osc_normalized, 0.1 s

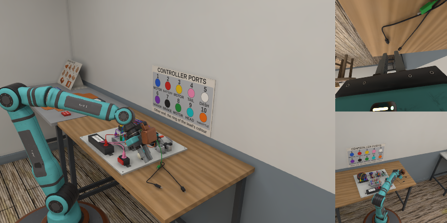R 281 -440 117, 6 -61 -79, 100 9 0, 19. Base. Camera -463 -1189 725, 72 61 -33, 66 -75 3

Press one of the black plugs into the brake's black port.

[-0.002, -0.028, -0.051, 0.000, 0.000, 0.000, 0.67, 0.000, 0.000, 0.000]
